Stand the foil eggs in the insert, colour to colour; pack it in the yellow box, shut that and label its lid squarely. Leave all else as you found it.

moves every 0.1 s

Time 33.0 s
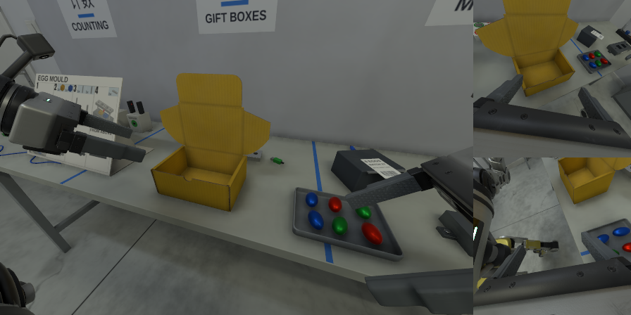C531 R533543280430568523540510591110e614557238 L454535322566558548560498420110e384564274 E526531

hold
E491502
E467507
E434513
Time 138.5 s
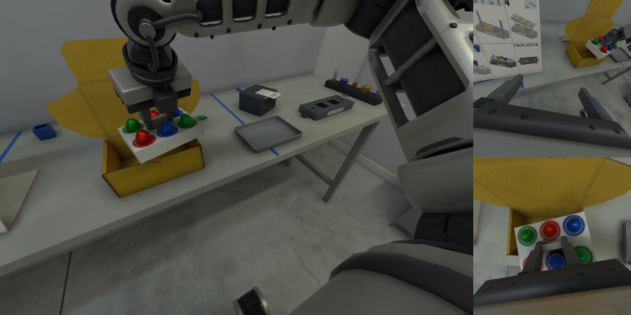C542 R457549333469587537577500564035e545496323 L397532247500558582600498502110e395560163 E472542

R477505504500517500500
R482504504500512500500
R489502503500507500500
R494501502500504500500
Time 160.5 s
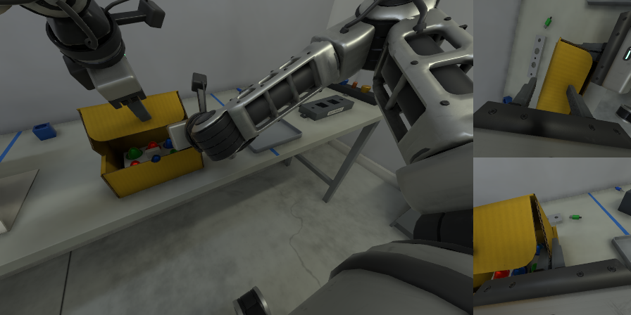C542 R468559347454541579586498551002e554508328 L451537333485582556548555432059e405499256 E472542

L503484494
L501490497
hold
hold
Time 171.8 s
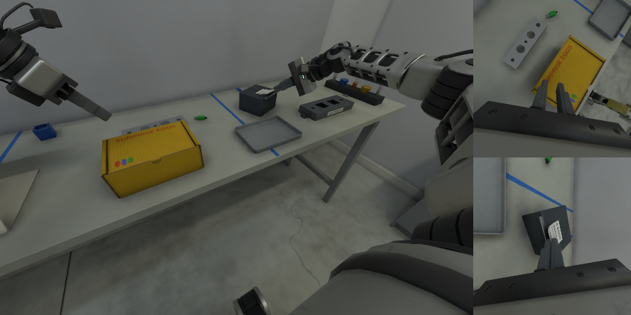C542 R537559413432557546456418537000e592526317 L428546336531587539578500437018e390517248 E472542

R499472494500501500500
R496473489
R484481480501502500500
R472491472501504500500
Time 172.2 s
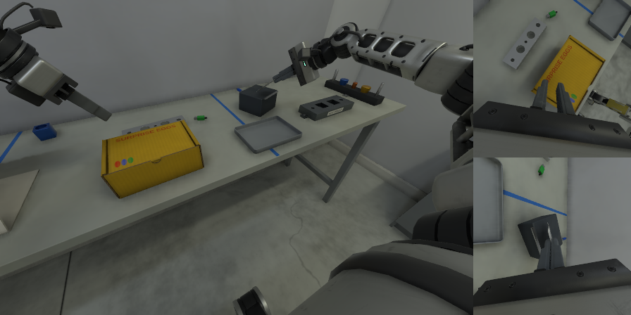C542 R533550406434557548456418537000e595523314 L428546336531587539578500437018e390517248 E472542

R464497466500505500500
R461500464500505501500e510494489
R459502462500505501500e505494494
R459502462500505500500e501494498
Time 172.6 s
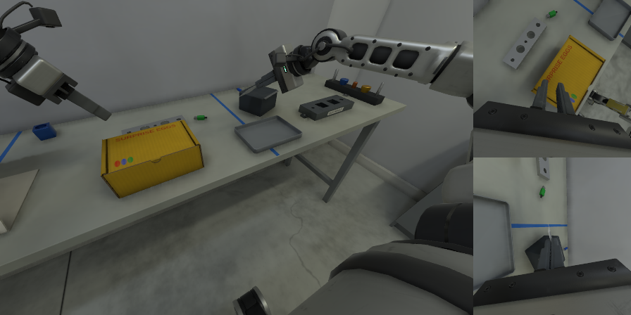C542 R516549390437557554460418540000e600521309 L428546336531587539578500437018e390517248 E472542

R459501462500505500500e496492502
R459501462500505501500e492489505
R460502463500505501500
R460502463500505501500
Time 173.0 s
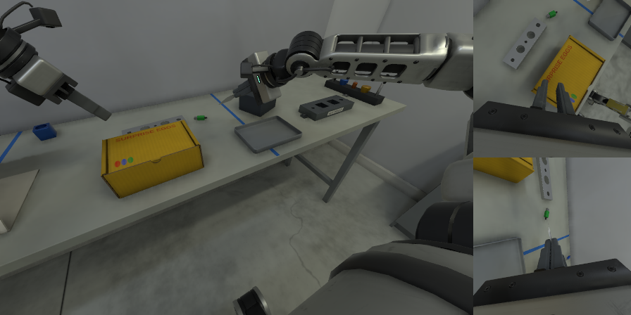C542 R500550376441556558462417542000e597517312 L428546336531587539578500437018e390517248 E472542

R460501463500505501500
R460501463500505501500e469483517
R460501463500505500500
R459501462500505500500
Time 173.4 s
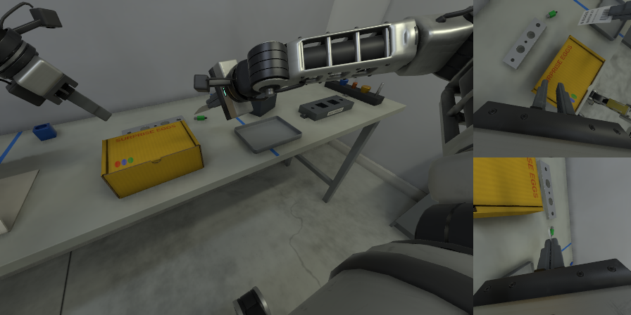C542 R480551358446556563466417544000e584510319 L428546336531587539578500437018e390517248 E472542

R459502462500505501500
R460502463500505501500e445482513
R460501463500505501500e440481508
R460501463500505501500e438485504
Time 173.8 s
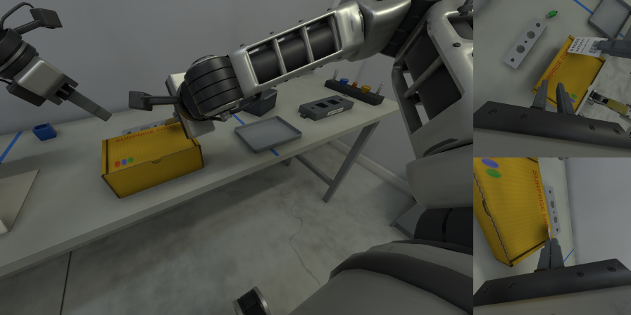C542 R463551342450555567470417546000e560503325 L428546336531587539578500437018e390517248 E472542

R464502466500504500500e442489499
R470501471500504500500
R479500480
R488501489
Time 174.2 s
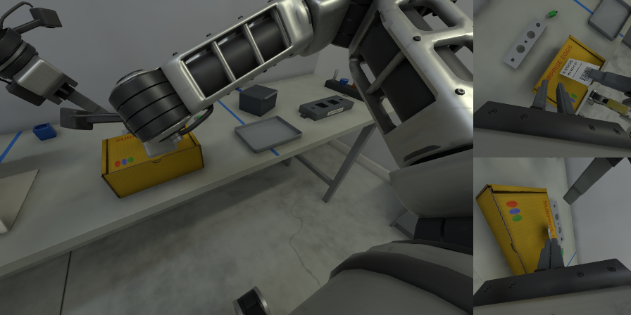C542 R451551331453555569473416548000e539499324 L428546336531587539578500437018e390517248 E472542

R495501495
R497500497500501500500
hold
hold
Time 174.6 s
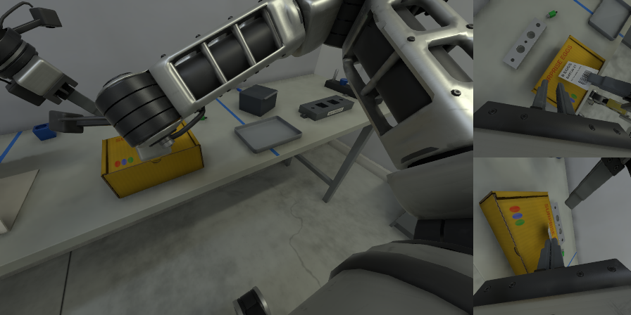C542 R450552330454555570473417548000e537499323 L428546336531587539578500437018e390517248 E472542

hold
R500506500502500501500 L504503503
R500512500504500503500 L509506506
R500518499505501503500 L515510510
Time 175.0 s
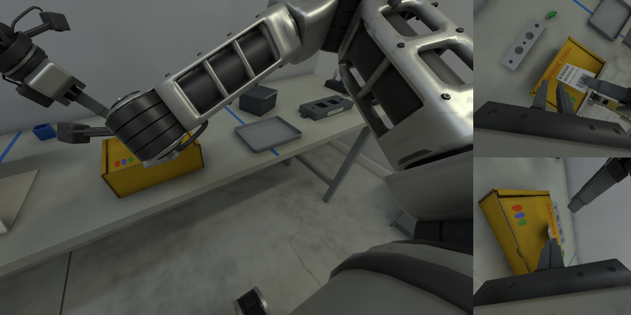C542 R450555330453551572476414545000e535501324 L431548338531587539578500437018e391517250 E472542

R500519499505501503500 L520512512500501500500
R500516499503501502500 L521513514
R500511500 L521513514
R500505500 L519512512
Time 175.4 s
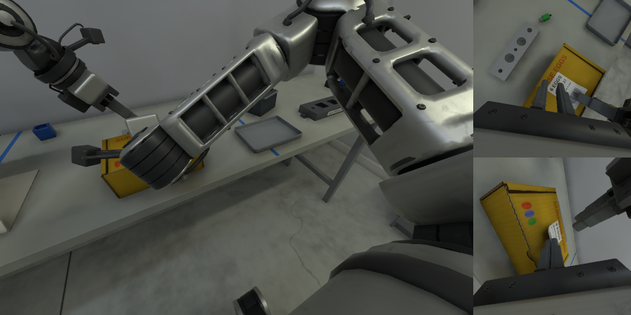C542 R450561330453547574478412542000e531505325 L440553344532587539577500436018e395519256 E472542

L516510510
L511506507500501500500
L506505504
L502507501
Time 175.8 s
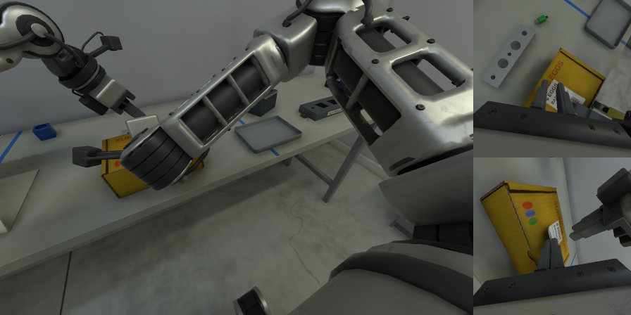C542 R450561330453547574478412542000e531505325 L444556346532587538577500436018e399520260 E472542

L501510500
L500515499
L500518499
L500516500
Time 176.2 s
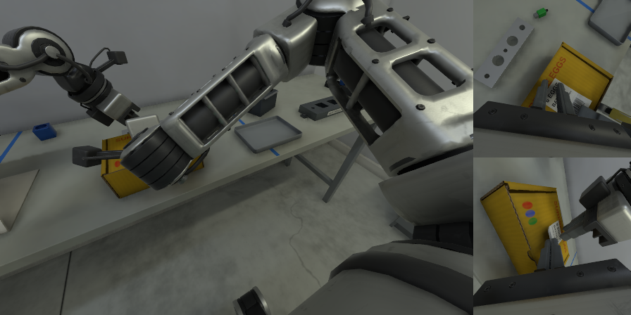C542 R450561330453547574478412542000e531505325 L444562346532587538577500436018e398523259 E472542

R500500500500500500512 L500510500
L500507500
hold
hold
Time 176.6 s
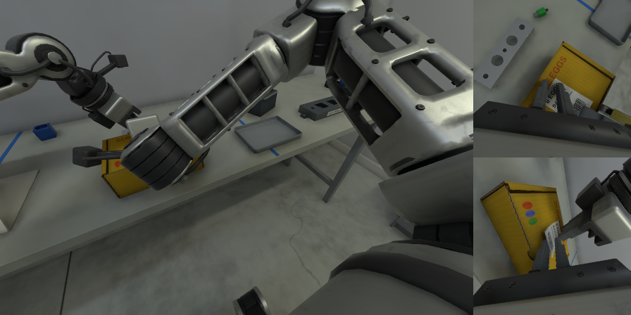C542 R450561330453547574478412542012e531505325 L444563346532586539577501436018e397524259 E472542

hold
hold
hold
R502500497
R505499492
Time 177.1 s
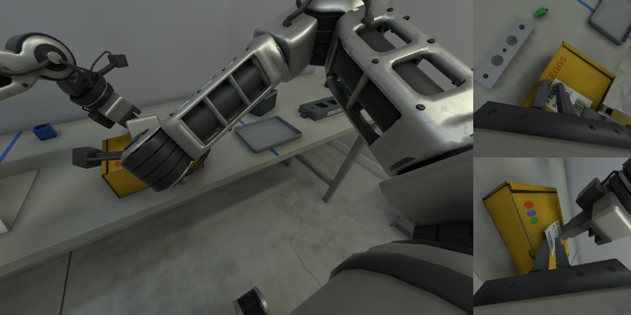C542 R451561330453547574478412542012e531505325 L444563346532586539577501436018e397524259 E472542

R508499487
R508499484e496494496
R507499487
R505500492
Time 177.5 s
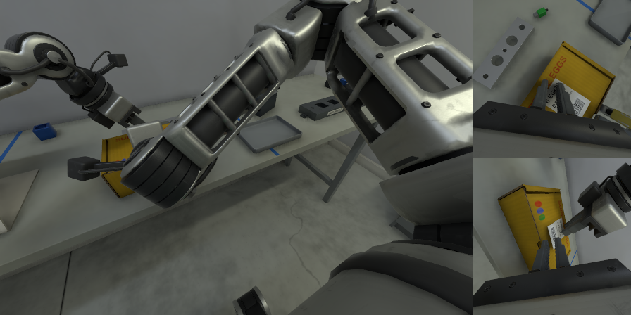C542 R454560323453547574478412542012e530503324 L444563346532586539577501436018e398524259 E472542

R502500497
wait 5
R499501501
hold
hold
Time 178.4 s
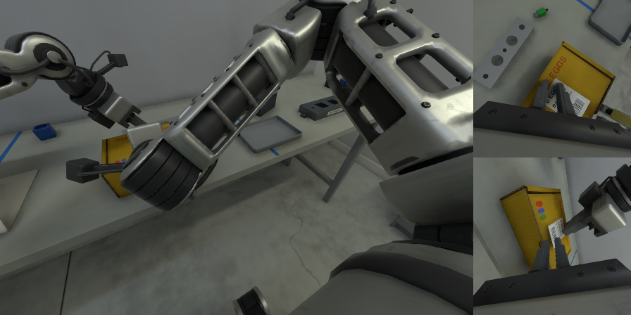C542 R454560323453547574478412542012e530503324 L444563346532586539577501436018e397524259 E472542

hold
R504495494500500500540
R509488487500500500540 L500505500
R517482484498501501540 L502499497
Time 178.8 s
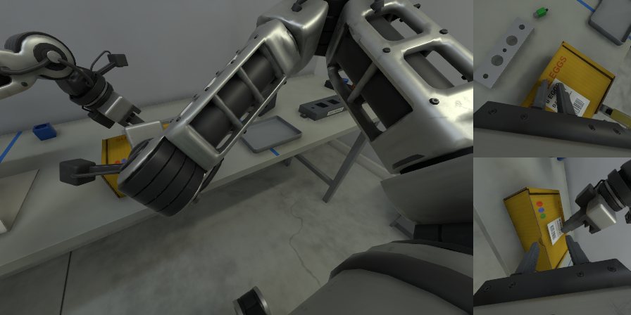C542 R457557319452547574478412542053e530502323 L444563346532586539577500436018e398524259 E472542

R524479488495502502500 L505494492
R531479500490503504500 L511493481
R536482513487504506500 L514496473e489491487
R539484519485505507500 L513504476
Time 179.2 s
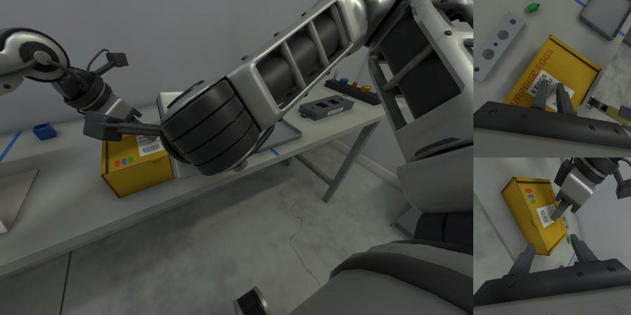C542 R469549319452554569485417554069e549499325 L448561339532587539577500436018e395521256 E472542

R540484520485505507500 L509508484
R539485521485505506500e575516487 L505510491
R539485521485505506500e570520481 L502508497
R539483520485505507500e562524476
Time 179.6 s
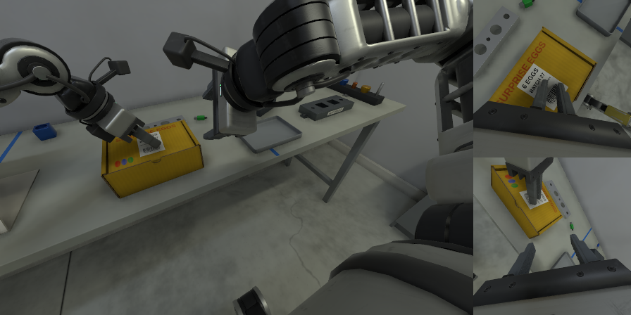C542 R486543328451564560497431572069e580507320 L450563335532586540577501436018e393521253 E472542

R538484520485505507500e553524474
R533486518487504506500
R527489515489503505500
R519493510492502503500
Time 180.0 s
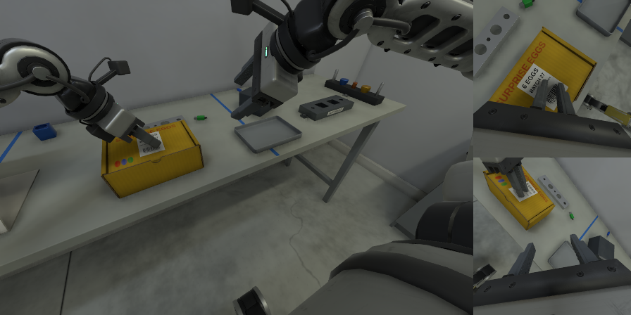C542 R501536335447570548508448585069e599516309 L450563335532586540577501436018e392521253 E472542

R511496506495502501500
R505498503
hold
hold
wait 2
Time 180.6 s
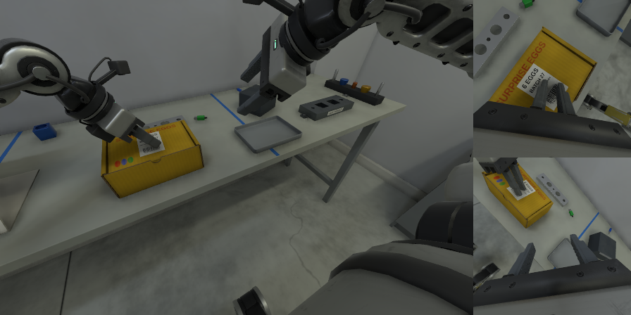C542 R503535336448571547510450586069e601518308 L450563335532586540577501436018e392521253 E472542

hold
R500500501500500501500
hold
R500501500500500500500
hold
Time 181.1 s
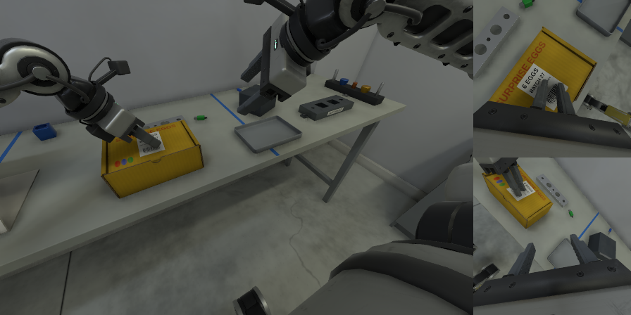C542 R503535336447571547510450586069e601518308 L450563335532586540577501436018e392521253 E472542

hold
hold
L501500499
L500492498498500500540
L496481494500499501540
